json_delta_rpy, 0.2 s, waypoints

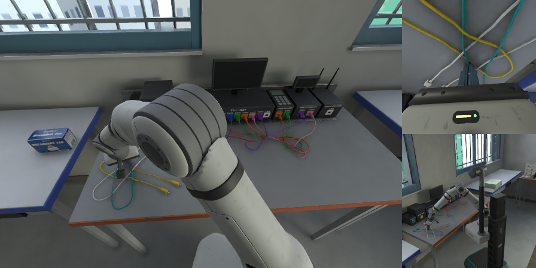R 303 584 18, 26 23 -94, -66 75 0, 2. Base. Head 17 46. Camera 0 174 604, 67 21 -72, 30 -95 0

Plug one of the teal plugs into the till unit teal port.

{"arm": {"position": {"x": 0.7, "y": -0.9, "z": -2.1}, "rotation": {"roll": -0.3, "pitch": 0.0, "yaw": 0.0}, "grip": 0.00}, "base": {"forward": 0.1, "left": 0.0, "turn_left": 0.0}}
